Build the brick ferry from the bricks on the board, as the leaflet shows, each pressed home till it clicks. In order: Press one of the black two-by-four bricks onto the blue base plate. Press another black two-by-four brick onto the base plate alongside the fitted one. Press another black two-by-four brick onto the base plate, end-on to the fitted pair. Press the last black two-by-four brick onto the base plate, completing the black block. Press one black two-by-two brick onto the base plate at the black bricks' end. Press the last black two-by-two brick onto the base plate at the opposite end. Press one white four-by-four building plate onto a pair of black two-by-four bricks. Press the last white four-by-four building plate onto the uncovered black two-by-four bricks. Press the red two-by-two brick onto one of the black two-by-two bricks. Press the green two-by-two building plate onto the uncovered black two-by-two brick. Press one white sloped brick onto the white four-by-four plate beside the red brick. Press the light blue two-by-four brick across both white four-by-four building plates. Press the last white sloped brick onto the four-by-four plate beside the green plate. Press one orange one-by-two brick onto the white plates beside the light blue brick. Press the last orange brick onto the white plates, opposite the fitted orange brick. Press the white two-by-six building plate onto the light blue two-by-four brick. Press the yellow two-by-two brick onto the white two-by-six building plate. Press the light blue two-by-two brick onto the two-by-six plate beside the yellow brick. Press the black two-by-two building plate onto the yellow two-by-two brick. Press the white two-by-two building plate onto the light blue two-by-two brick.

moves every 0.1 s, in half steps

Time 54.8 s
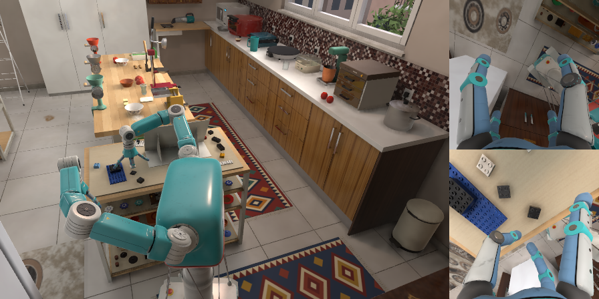C534 R381768592500600501548501412016t500485623i592500612m500515623r404500608e443703628 L360736479500600500500500600126t500573623i573500623m500427623r427500623e395688416

R554502457499498498500
R538502471499498498500
R524502481
R511502491
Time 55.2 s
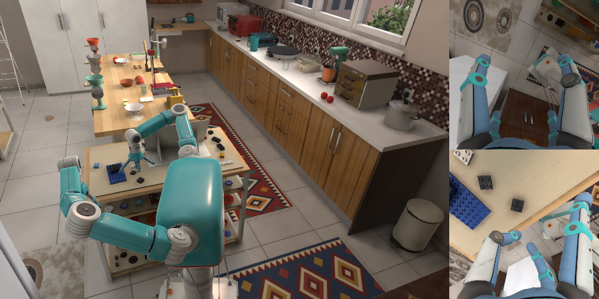C534 R390768585500600500549500413016t500485623i592500612m500515623r404500608e446702629 L360736479500600500500500600126t500573623i573500623m500427623r427500623e395688416

hold
hold
hold
hold
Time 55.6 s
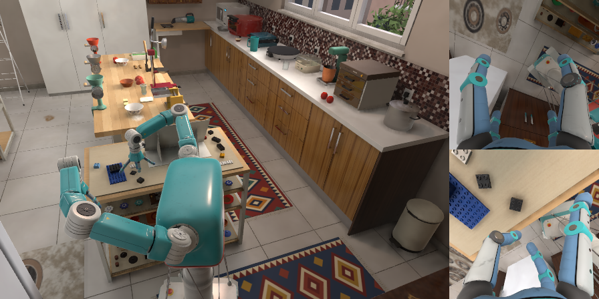C534 R390768585500600500549500413016t500485623i592500612m500515623r404500608e446702629 L360736479500600500500500600126t500573623i573500623m500427623r427500623e395688416

hold
R502504499
hold
hold
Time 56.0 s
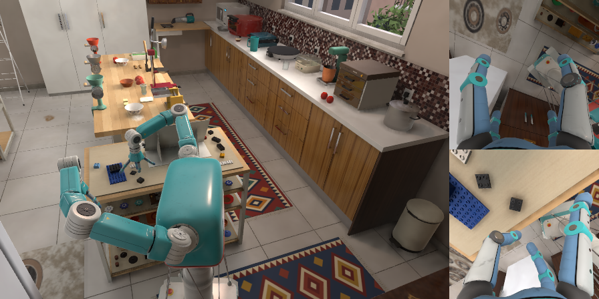C534 R390768585500600500549500413016t500485623i592500612m500515623r404500608e445702629 L360736479500600500500500600126t500573623i573500623m500427623r427500623e395688416

hold
B495500496
B483500487
B469501473
